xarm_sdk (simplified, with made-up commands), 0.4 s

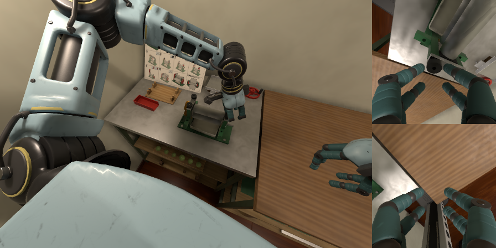R 370 -265 214, 0 0 -100, -51 -86 0, 32, tips 19 -24 131, 19 24 131, -19 24 131, -19 -25 131. L 470 18 183, 18 -27 -95, 83 56 0, 29, tips 19 23 131, 19 -23 131, -19 -23 131, -19 23 131. Base. Head 29 56. Camera 116 33 562, 49 27 -83, 48 -88 0
right.set_servo_cartesian([370.5, -265.4, 214.4, -180.0, -0.2, -30.4])
right.set_gripper_position(247)
right.move_thumb(18.6, -24.3, 130.7)
right.move_index(18.6, 24.3, 130.9)
right.move_middle(-18.6, 24.1, 131.0)
right.move_ring(-18.6, -24.7, 131.4)
left.set_servo_cartesian([469.9, 18.2, 182.8, -179.9, 18.7, 123.8])
left.set_gripper_position(224)
left.move_thumb(18.9, 22.7, 130.8)
left.move_index(18.6, -23.0, 131.0)
left.move_middle(-18.6, -23.2, 131.1)
left.move_ring(-18.6, 23.0, 131.2)
base.move(0.0, 0.0, 0.0)
head.move(28.5, 56.1)

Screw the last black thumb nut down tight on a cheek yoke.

right.set_servo_cartesian([370.6, -266.1, 214.3, -180.0, -0.2, -30.5])
right.set_gripper_position(244)
right.move_thumb(18.6, -24.9, 130.6)
right.move_index(18.6, 24.1, 130.9)
right.move_middle(-18.6, 24.7, 130.5)
right.move_ring(-18.6, -25.3, 130.6)
left.set_servo_cartesian([476.9, 30.6, 180.2, -179.5, 19.0, 176.9])
left.set_gripper_position(223)
left.move_index(18.6, -22.6, 130.9)
left.move_middle(-18.6, -22.6, 131.3)
left.move_ring(-18.6, 23.1, 131.3)
